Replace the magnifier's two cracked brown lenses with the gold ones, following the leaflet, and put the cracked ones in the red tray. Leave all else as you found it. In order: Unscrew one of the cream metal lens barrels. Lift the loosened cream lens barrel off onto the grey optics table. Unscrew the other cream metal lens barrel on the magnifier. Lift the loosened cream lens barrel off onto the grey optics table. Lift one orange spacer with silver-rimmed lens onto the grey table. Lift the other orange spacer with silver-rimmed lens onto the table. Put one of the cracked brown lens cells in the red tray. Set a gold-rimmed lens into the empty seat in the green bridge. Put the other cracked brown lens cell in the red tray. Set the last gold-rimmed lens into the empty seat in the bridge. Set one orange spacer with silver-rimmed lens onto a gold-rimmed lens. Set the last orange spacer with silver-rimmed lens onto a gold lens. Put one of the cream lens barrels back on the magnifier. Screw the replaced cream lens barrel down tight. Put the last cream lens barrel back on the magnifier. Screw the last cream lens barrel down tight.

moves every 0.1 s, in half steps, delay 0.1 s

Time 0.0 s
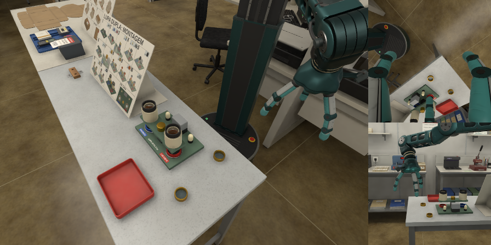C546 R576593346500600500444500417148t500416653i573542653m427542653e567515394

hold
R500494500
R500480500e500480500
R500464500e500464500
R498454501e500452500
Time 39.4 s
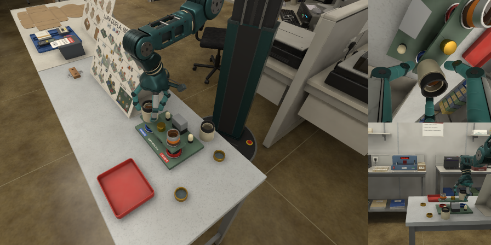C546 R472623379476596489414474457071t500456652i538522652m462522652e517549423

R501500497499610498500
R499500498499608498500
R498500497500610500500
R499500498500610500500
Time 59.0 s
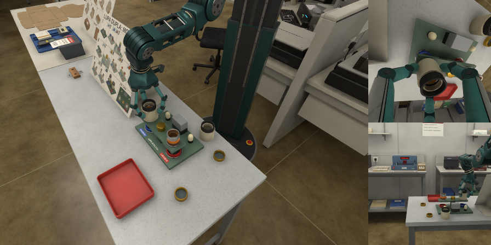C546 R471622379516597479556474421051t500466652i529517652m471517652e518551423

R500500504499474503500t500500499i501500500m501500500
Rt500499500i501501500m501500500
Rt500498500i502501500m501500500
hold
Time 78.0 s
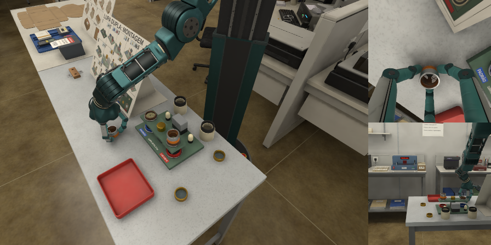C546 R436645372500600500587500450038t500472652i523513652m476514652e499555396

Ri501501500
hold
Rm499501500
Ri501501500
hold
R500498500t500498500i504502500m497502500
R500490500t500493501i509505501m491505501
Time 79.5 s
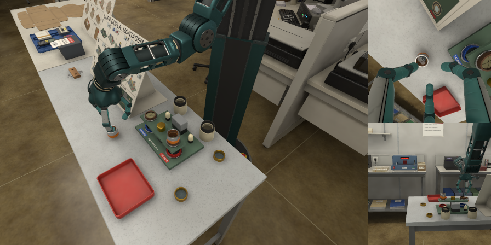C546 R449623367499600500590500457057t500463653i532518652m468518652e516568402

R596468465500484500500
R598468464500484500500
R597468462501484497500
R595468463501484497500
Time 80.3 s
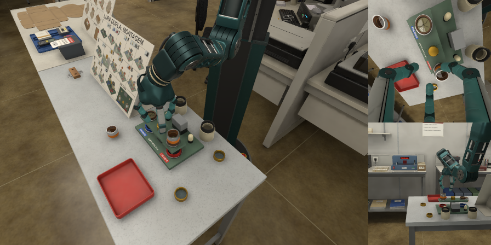C546 R487610353499600500597501477051t500466652i530517652m471517652e535574405

R534538487t500499500i500500501m500500501
R516556492t500499500
R505560496t500502501i499499501m501499501
R500548500500498500500t500502500i497498499m503498499
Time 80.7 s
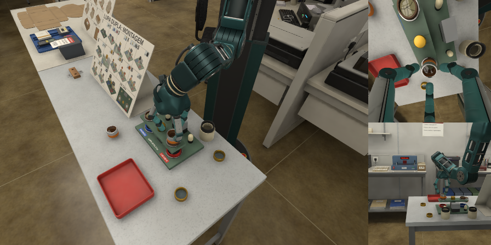C546 R493619351500600500598500481051t500466652i529517653m471517653e537574406

R498530501t500507498i492495497m508495497
R500512500t500501500i499499500m501499500
hold
R500500500
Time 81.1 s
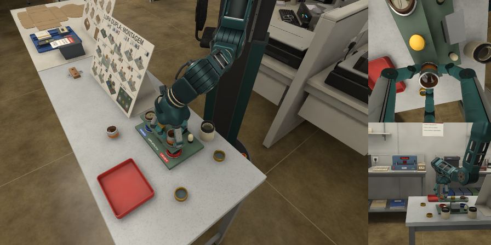C546 R493625351500600500598500481041t500471652i525514652m475514652e538575407

Rt500502500i498499500m502499500
Rt500505500i496498500m504498500
Rt500505500m504498500
Rt500502500i499499500m501499500
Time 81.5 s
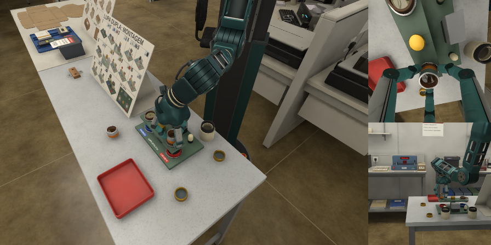C546 R493625351500600500598500481037t500473653i523513653m477513653e538575407

Rt500503498i496498498m505497498
Rt500506498i492496497m508495497
Rt500506498
hold
hold
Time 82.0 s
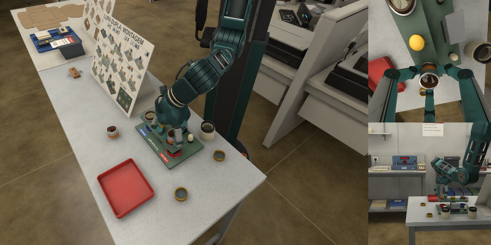C546 R493625351500600500598500481035t500474652i522513652m478513652e538575407

R500488500
R502476499
R506462498
R518452495500498500500
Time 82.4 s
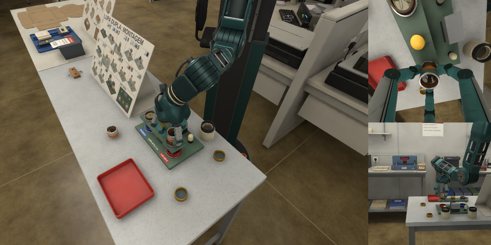C546 R493621351500600500598500481035t500474652i522513652m478513652e537575406

R541462490500494500500
R565482485500492500500
R585502480500490500500
R596512476500488500500
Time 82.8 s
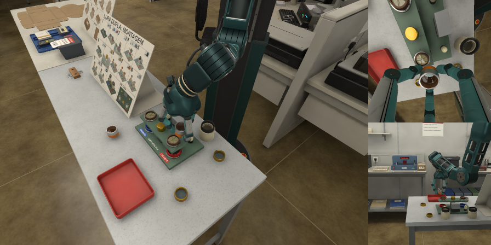C546 R504615348499600500599501486035t500474652i522513652m478513652e541575407

R602516475501486497500
R602516475501486497500t500506498i492496497m508495497
R600522476499486498500t500507498i491495497m509494496
R596530478499488498500t500508497i490494496m510494495
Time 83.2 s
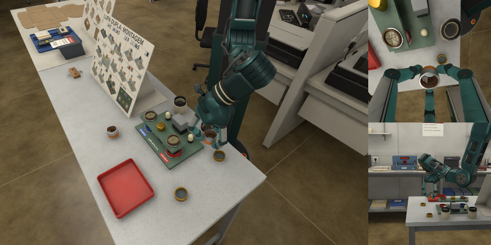C546 R526618343499600500600501496034t500474652i522513652m478513652e547575406

R590544478499488498500
R580558480499490498500m510494496
R561570485499492498500m510494496
R541578490499494498500
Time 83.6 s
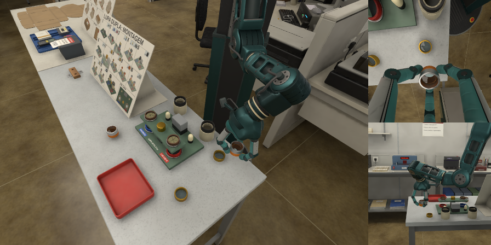C546 R545629338499600500600501504034t500475652i522513652m478513652e552574404

R520570496
R506552498
R502534499
R500520500t500506498i493496497m508495497
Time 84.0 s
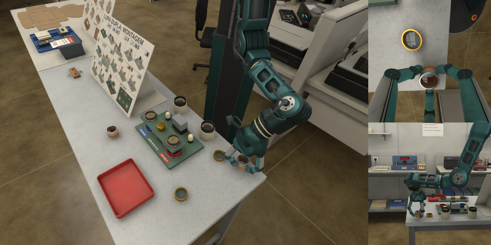C546 R549643338500600500600500506034t500475652i522513652m478513652e553574402

Rt500502499i498499499m503498499
Rt500499500i501500500m499500500
Rt500499500i501501500m499501500
Rt500498500i502501500m498501500
Rt500498500i502501500m498501500
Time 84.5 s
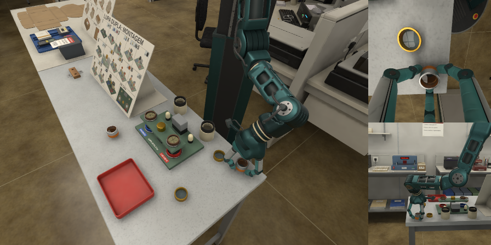C546 R549644338500600500600500506040t500471652i524514652m475514652e553574402

Rt500498500i502501500
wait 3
R500490500t500495500i505503500m495503500
R500476500t500493500i507504500m493504500
R500454500t500494500
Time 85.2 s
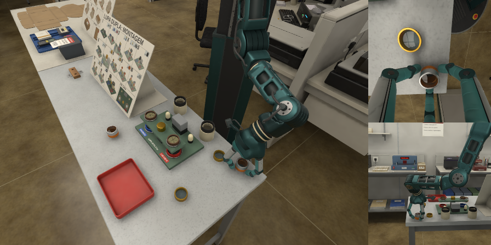C546 R549643337500600500600500506046t500468652i527516652m473516652e553574403

R496436501
R481432505
R461438509t500499500
R433452515
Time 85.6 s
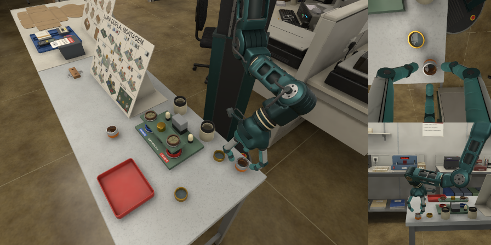C546 R546630338500600499600500506056t500464652i532518652m468518652e551575405

R412464521
R402472523
R400476524
R400476524
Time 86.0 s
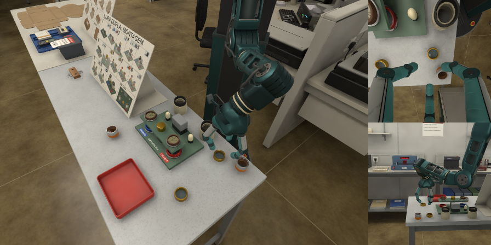C546 R527622343501600500600499506057t500463652i532518652m468518652e546576409

R400478524t500502500i498499500m502499500
R402478523m503499500
R405480522t500505499i493496499m507496499
R419494519t500500501i500500501m501500500
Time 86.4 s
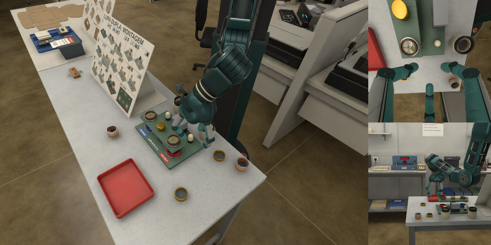C546 R505617348501600500600499506053t500465652i530517652m470517652e541576410

R437512516t500503499i496498499m504498499
R463534510t500500501i502501501m498501501
R484548504t500502500i499499500m501500500
R496544501i498499500m502499500
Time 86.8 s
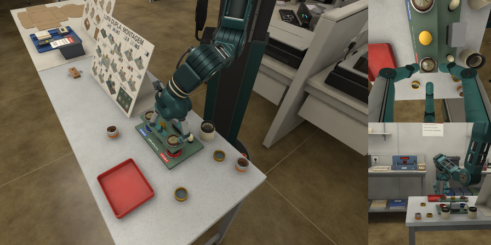C546 R493622351501600500600499506048t500467652i528516652m472516652e539576411

R498528501t500506498i492496498m507496498
R500514500t500501500i499499500m501500500
Rt500504499i496498499m504498499
Rt500499501i503502501m497502501
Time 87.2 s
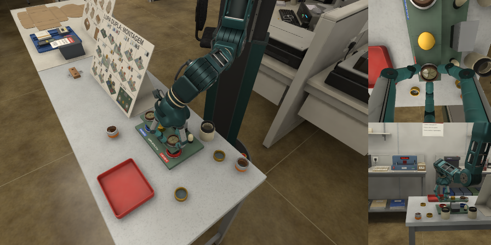C546 R493627351500600500600500506039t500471652i524514651m476514651e539576411

Rt500501501i500500501m500500501
Rt500503501i498499501m502499501
Rt500504500
Rt500499500i496498500m504498500
Rt500503498i496498498m503498498
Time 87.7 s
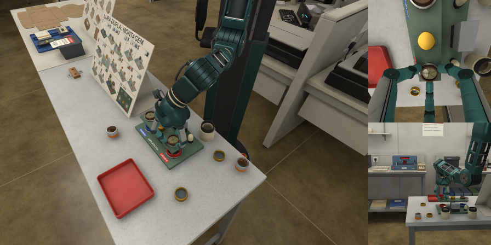C546 R493627351500600500600500506038t500472653i524514653m477514653e539576411

Rt500506498i494496497m506496497
Rt500507498
hold
Rt500506498i494496498m506496498
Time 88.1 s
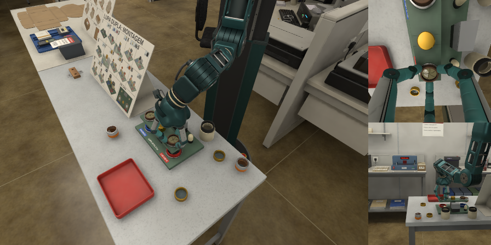C546 R493627351500600500600500506036t500473652i522513652m478513652e539576411

Rt500507498i493495497m507496497
hold
R500500500t500508497i491494496m509495496
R500490500
R497476499m508495497
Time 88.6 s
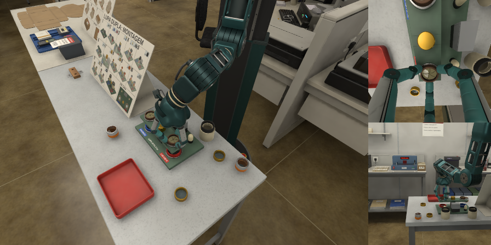C546 R493626351500600500600500506035t500474652i522513652m478513651e539576411

R491454493m508495497
R480442486
R454446471500498500500
R429458455
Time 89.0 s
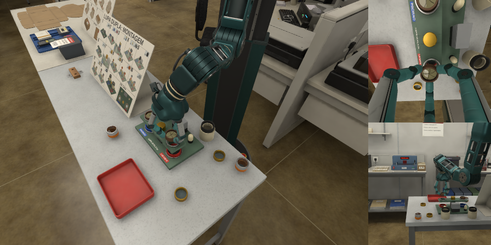C546 R490617349500600499600500506035t500474652i522513652m478513651e535574405

R414470443500498500500
R408476441500496500500
R408478441
R411478442501498502500
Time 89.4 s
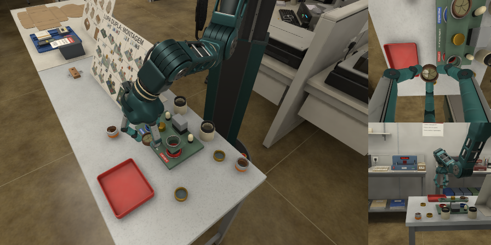C546 R471610336501600500600499509035t500474652i522513652m478513651e522565390

R423480451499498503500
R437482458
R457488472
R474492482
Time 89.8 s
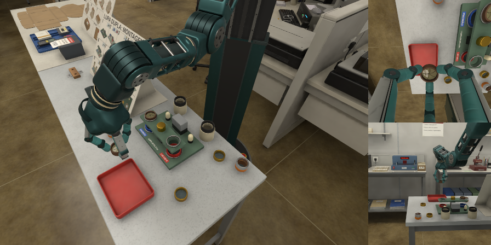C546 R456606326500600500600500510035t500474652i522513652m478513651e512553380

hold
hold
hold
R500500500
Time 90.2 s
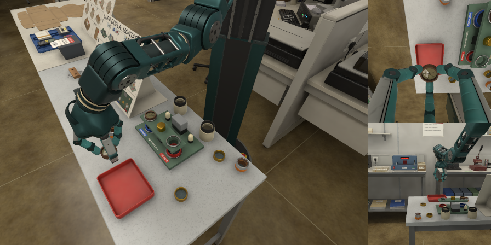C546 R453606325500600500600500510035t500474652i522513652m478513651e511552379

hold
R500508500e500508500
R500522500e500522500
R500538500e500536500
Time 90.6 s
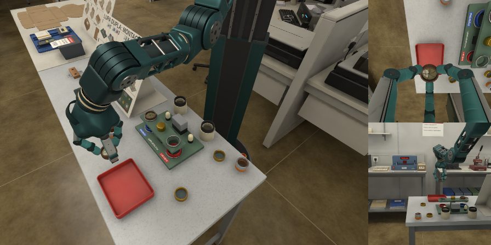C546 R453607325500600500600500510035t500474652i522513652m478513651e511554380

R500550500e500542500
R500552500e500542500
R500544500e500540500
R500536500e500540500
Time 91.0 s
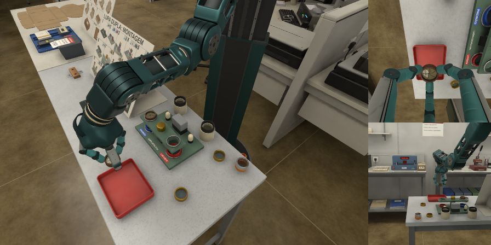C546 R453618325500600500600500510035t500474652i522513652m478513651e511563380

R500538500e500540500
R502540499e500540500
R500540500e500540500
R500536500e500540500
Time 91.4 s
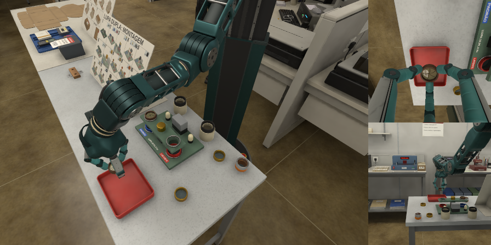C546 R454626325500600500600500510035t500474652i522513652m478513651e511572379

R500526500e500540500
Re500524500
hold
hold
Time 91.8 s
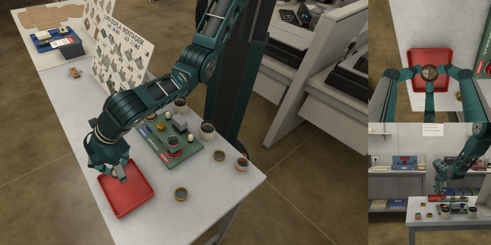C546 R453631325500600500600500510035t500474652i522513652m478513651e511577379

hold
hold
R500510500
R501520502502498499500
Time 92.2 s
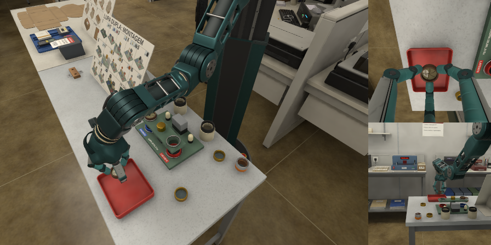C546 R453631325500600500600500510035t500474652i522513652m478513651e511577379

R499532503
R499542503
R501544502
R500538500
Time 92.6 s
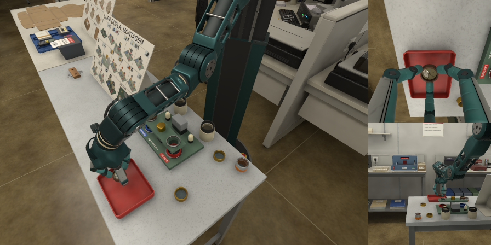C546 R453639325500600501599500511035t500474652i522513652m478513651e510577379

R500524500i491494496m508494497
R500514500t500506498i494495497m506496498
Rt500502499i498498499m502499499
Rt500499500i501500500m499500500
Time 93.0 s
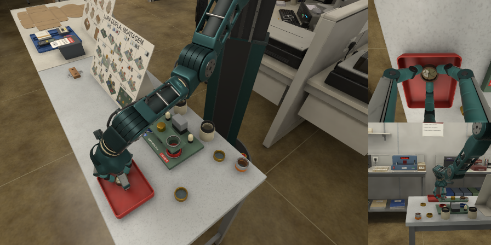C546 R453643325500600500599500511035t500474652i522513652m478513651e510576379

Rt500499500m499501500
Rt500498500i502501500m498501500
R500502500t500498500
hold
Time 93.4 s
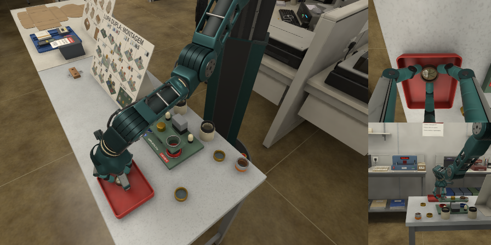C546 R453644325500600500599500511039t500472652i524514652m476514652e510577379

hold
Rt500499500
hold
hold
R500490500
